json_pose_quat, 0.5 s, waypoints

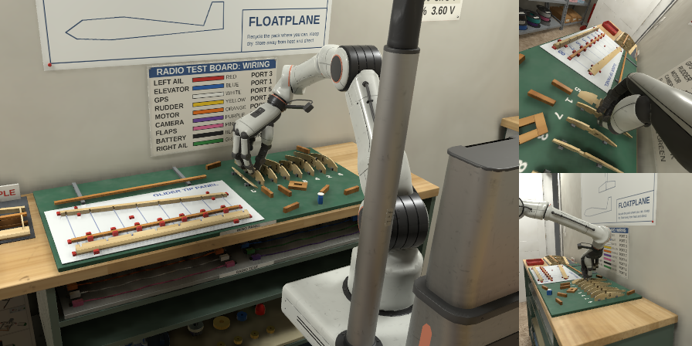R 657 13 44, 0 4 -100, 0 100 4, 1, tips 21 54 177, 34 77 178, 9 77 178, -14 57 94, -30 55 84. Camera -654 720 669, 80 -45 -40, -47 -88 4
{"arm": {"position": [0.657, 0.013, 0.044], "rotation": [0.002, 0.000, -1.000, -0.018], "gripper": 0.001, "thumb": [0.021, 0.054, 0.177], "index": [0.034, 0.077, 0.178], "middle": [0.009, 0.077, 0.178], "ring": [-0.014, 0.057, 0.094], "little": [-0.030, 0.055, 0.084]}}

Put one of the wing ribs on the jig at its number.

{"arm": {"position": [0.658, 0.012, 0.052], "rotation": [0.003, -0.003, -1.000, -0.022], "gripper": 0.000, "thumb": [0.022, 0.062, 0.175], "index": [0.033, 0.075, 0.178], "middle": [0.009, 0.073, 0.177], "ring": [-0.014, 0.057, 0.087], "little": [-0.030, 0.057, 0.079]}}
